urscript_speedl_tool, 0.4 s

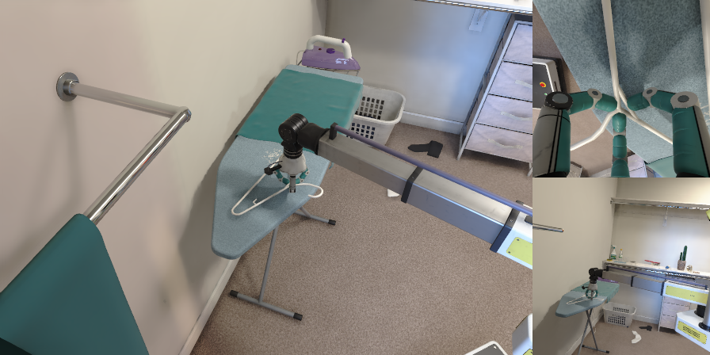R 70 1004 964, 0 100 0, 0 0 100, 13, tips 0 -14 128, 14 9 129, -12 4 128. Camera 1906, -1 71 71, 100 2 0

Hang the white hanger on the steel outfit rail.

speedl(in_tool([0.000, -0.001, -0.075, 0.00, 0.00, 0.00]), a=5)
rq_move(254)
set_thumb([0.000, 0.000, 0.000])
set_index([-0.004, -0.003, -0.005])
set_middle([0.000, 0.000, 0.000])
